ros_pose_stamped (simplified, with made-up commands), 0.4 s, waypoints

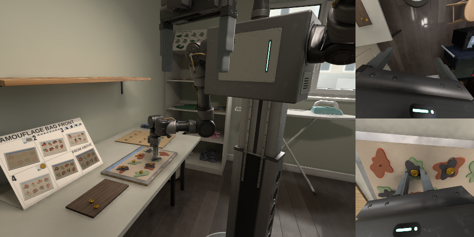R 138 -500 49, 0 0 -100, 77 64 0, 30. L 551 99 540, 0 0 -100, 0 100 0, 110. Base. Camera 803 311 524, -70 -67 -23, -70 72 2
right_pose: {position: {x: 0.1383, y: -0.5000, z: 0.0488}, orientation: {x: -0.425, y: -0.905, z: 0.000, w: 0.000}}
right_gripper: {position: 0.0297}
left_pose: {position: {x: 0.5509, y: 0.0988, z: 0.5397}, orientation: {x: 0.000, y: -1.000, z: 0.000, w: 0.001}}
left_gripper: {position: 0.1100}
base: {forward: 0.0000, left: 0.0000, turn_left: 0.000}

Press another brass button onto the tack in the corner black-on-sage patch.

right_pose: {position: {x: 0.2790, y: -0.4624, z: 0.0646}, orientation: {x: -0.200, y: -0.980, z: 0.001, w: 0.002}}
left_pose: {position: {x: 0.5505, y: 0.0993, z: 0.5400}, orientation: {x: 0.000, y: -1.000, z: 0.000, w: 0.000}}
